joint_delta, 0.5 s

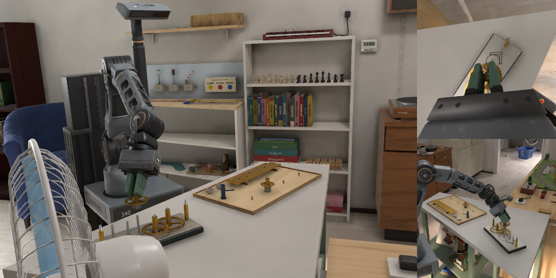R joints 10 14 105 -44 35 -112, 557 -163 143, 43 -48 -76, -74 -67 0, 13. Torso joints 360. Base. Camera 1493 -547 512, -81 53 -24, 56 83 -5

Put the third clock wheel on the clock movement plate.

R501510509478486525487
